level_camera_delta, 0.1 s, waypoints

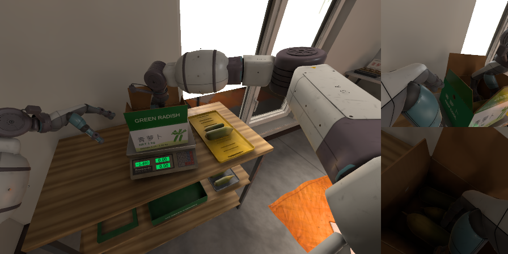R -145 454 555, 11 90 -42, -22 44 87, 44, tips 22 24 153, 30 89 155, 6 89 154. L -347 382 471, 70 70 14, 8 11 -99, 119, tips 21 13 152, 30 -128 154, 6 -130 155. Base. Head -24 39. Camera 652, 0 63 77, 100 0 0

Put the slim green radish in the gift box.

R500482503500500500502t500500500i500500500m500501500 L500501500t500500500i500499500m500500500 B500500500 E505496
